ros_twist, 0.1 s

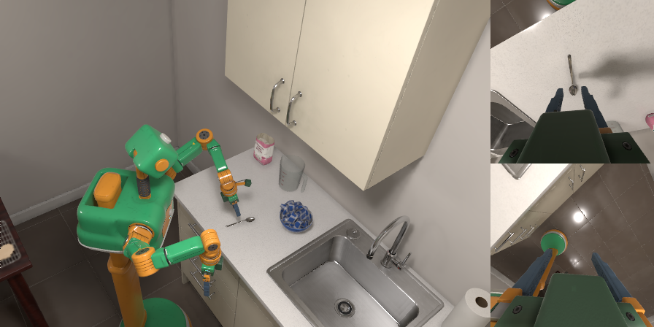R 346 -252 263, 0 0 -100, 0 -100 0, 80. L 374 209 100, 23 12 -97, -46 89 -1, 36. Camera 493 -1044 1597, -6 72 -69, 99 14 7

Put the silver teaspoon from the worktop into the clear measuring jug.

right_twist: {linear: {x: 0.000, y: 0.000, z: 0.000}, angular: {x: 0.00, y: 0.00, z: 0.00}}
right_gripper: {position: 0.080}
left_twist: {linear: {x: -0.007, y: -0.006, z: -0.159}, angular: {x: 0.00, y: 0.00, z: 0.00}}
left_gripper: {position: 0.036}
